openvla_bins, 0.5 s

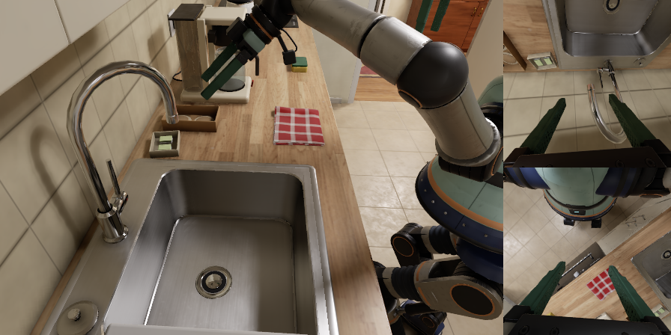R 418 -329 782, -1 77 64, -75 42 -51, 80. L -89 -171 667, -71 61 35, 12 59 -80, 80. Camera 1488, 0 -77 -64

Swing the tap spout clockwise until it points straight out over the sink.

128 128 128 128 128 128 255 89 142 132 135 96 129 255
